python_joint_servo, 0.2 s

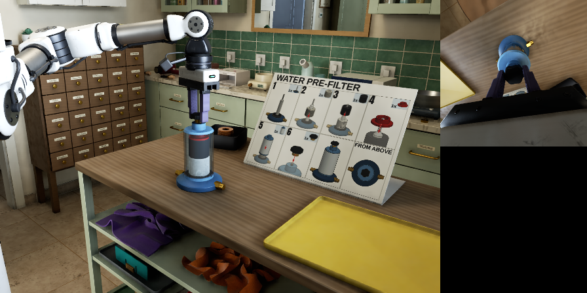R joints -34 100 79 103 77 98 135, 701 -155 1069, -1 0 -100, 43 90 0, 37. Torso joints 684. Camera -143 -632 1314, 85 42 -32, 44 -90 1
arm.servo_j([-0.592, 1.745, 1.381, 1.793, 1.351, 1.716, 2.350])
arm.gripper.move(0.037)
torso.move(0.684)

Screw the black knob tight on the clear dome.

arm.servo_j([-0.591, 1.736, 1.381, 1.792, 1.360, 1.720, 2.631])
arm.gripper.move(0.056)
